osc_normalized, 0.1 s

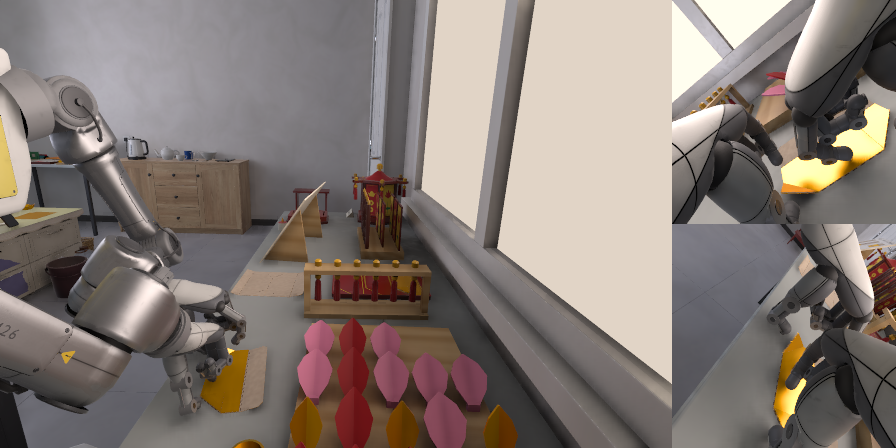R 510 71 7, 18 2 -98, -21 98 -2, 26, tips 15 21 123, 17 81 124, 7 47 80, -11 44 72. L 476 163 20, 25 11 -96, -87 -40 -28, 26, tips 15 -21 122, 17 -80 124, 7 -47 80, -11 -43 72. Base. Camera 833 -303 412, -28 92 -27, 96 29 2

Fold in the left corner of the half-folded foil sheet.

[0.000, 0.000, 0.000, 0.000, 0.000, 0.000, 0.47, 0.000, 0.000, 0.000, 0.000, 0.000, 0.000, 0.000, 0.000, 0.000, 0.000, 0.000, 0.000, 0.024, 0.011, -0.011, 0.000, 0.008, -0.018, 0.49, 0.000, 0.000, 0.000, 0.000, 0.000, 0.000, 0.000, 0.000, 0.000, 0.000, 0.000, 0.000, 0.000, 0.000, 0.000]
